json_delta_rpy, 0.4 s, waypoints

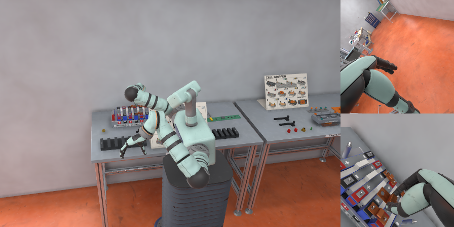R 284 -612 181, 0 1 -100, 7 -100 -1, 7, tips 13 25 104, 13 52 105, 6 37 53. L 400 300 456, 0 0 -100, -100 0 0, 81, tips 13 10 103, 18 -89 104, 3 -90 105. Base. Camera 496 1310 1287, -21 -83 -52, -97 22 4

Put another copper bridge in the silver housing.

{"right": {"position": {"x": 57.7, "y": 0.2, "z": -40.8}, "rotation": {"roll": -0.5, "pitch": -0.5, "yaw": -5.7}, "grip": 0.00, "thumb": {"thumb_x": 0.9, "thumb_y": 11.7, "thumb_z": -3.6}, "index": {"index_x": 1.2, "index_y": -10.7, "index_z": -3.0}, "middle": {"middle_x": -0.1, "middle_y": 0.0, "middle_z": -0.1}}, "left": {"position": {"x": -0.2, "y": 0.0, "z": 0.0}}, "base": {"forward": -0.1, "left": 0.0, "turn_left": 0.0}}
